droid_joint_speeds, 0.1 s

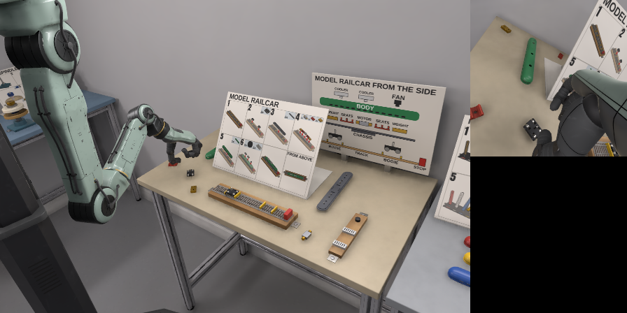R joints -36 -11 126 -26 -88 42, 435 162 67, 0 1 -100, 98 -20 0, 24, tips 22 26 129, 23 86 130, 8 52 90, -13 48 80. Torso joints 728. Base. Camera -63 -879 723, 49 71 -51, 78 -62 -12

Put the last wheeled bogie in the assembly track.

[-0.25, 0.13, -0.22, -0.38, -0.34, 0.80, 0.79, 0.000, 0.000, 0.000, 0.000, 0.000, 0.000, 0.000, 0.000, 0.000, 0.000, 0.000, 0.000, 0.000, 0.000, 0.000, 0.00]
